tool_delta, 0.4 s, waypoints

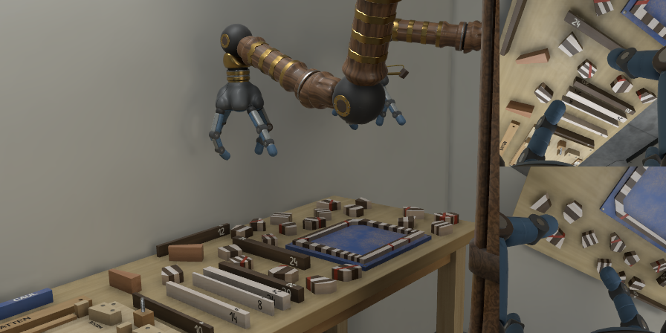R 342 289 1932, 0 100 0, -85 0 -53, 77, tips 0 -51 179, 146 0 158, 0 46 179, -146 0 158. L -33 308 1648, 0 100 0, 85 0 53, 77, tips 0 51 179, 146 0 157, 0 -46 179, -146 0 157. Base. Camera 590, -1 21 98, 100 4 0

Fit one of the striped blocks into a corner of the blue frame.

R499494502499500500483t500511497i498500501m500487496r502500501 L501506499501500500482t500488497i496500503m500514496r504500503 B522409531
